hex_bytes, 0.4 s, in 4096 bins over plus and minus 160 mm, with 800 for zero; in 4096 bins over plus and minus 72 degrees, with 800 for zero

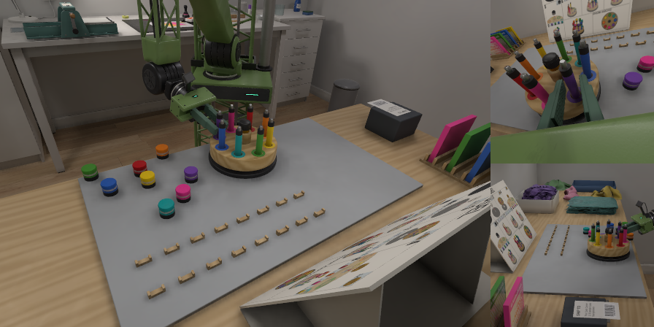R -37 355 653, 71 31 -63, -66 0 -75, 25. Base. Camera 442, 3 57 82, 100 -6 0

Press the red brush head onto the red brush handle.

86F88F6747FF789800C20800800800
